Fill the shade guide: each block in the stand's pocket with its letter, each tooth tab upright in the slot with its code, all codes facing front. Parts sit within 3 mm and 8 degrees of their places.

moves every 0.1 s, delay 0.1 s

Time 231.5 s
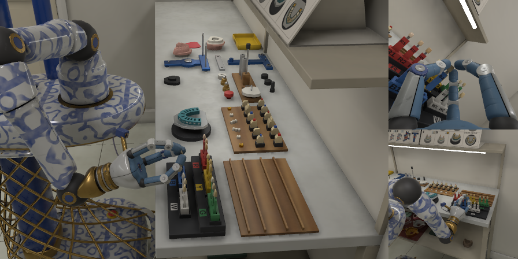C532 R492622426592460501486465408009t500486646i509506645m489507646e404574443

R500502500500496501500
R500502499501496501500
R500503499501496501500
R500503500500496501500
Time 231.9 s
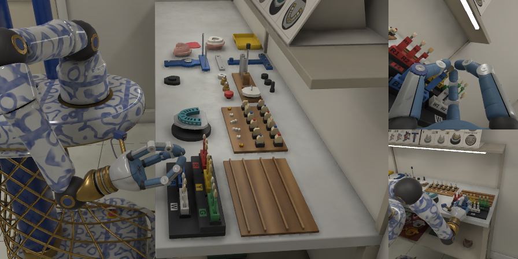C532 R492623425592462506492465407009t500486646i509506645m489507646e405574442

R500502500
R500502500
R500502500
R500502500
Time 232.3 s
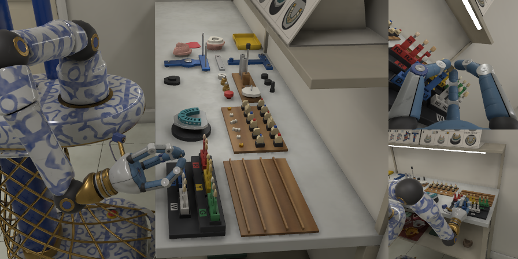C532 R492624425592462508494465407009t500486646i509506645m489507646e405575442

R500502500
R500502500
R500502500
hold
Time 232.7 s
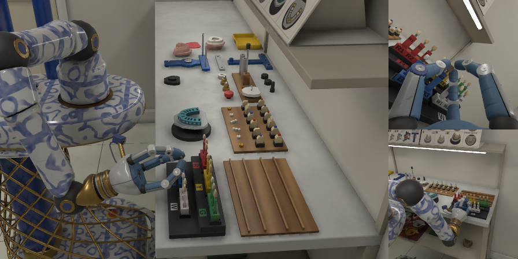C532 R492625425592462508494465407009t500486646i509506645m489507646e405576442

hold
hold
R500504500t500501500m500499500
R500507500t500499500m501500500
R500507500i501501500m499501500
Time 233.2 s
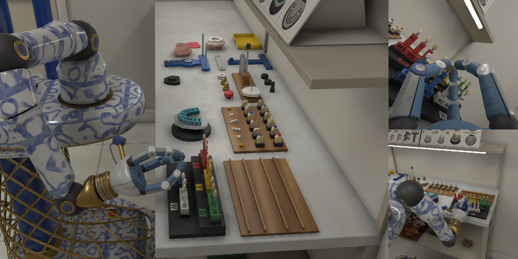C532 R492627425592462508494465407010t500486646i509506645m488507646e405577441

R500504500t500498500i502501500m498501500
R500502499
hold
R500500500t500499500i502501501
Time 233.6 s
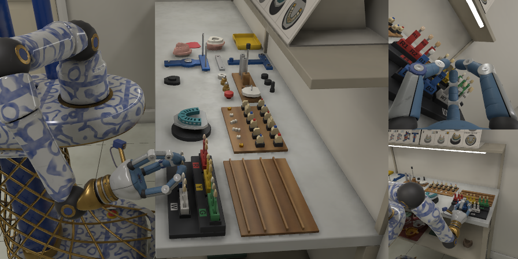C532 R492628425592462508494465407013t500484646i511507645m487508646e406579441

Ri503502501m499500500
hold
R496500500i502501501
R492498500t500498501i503501501m498501501
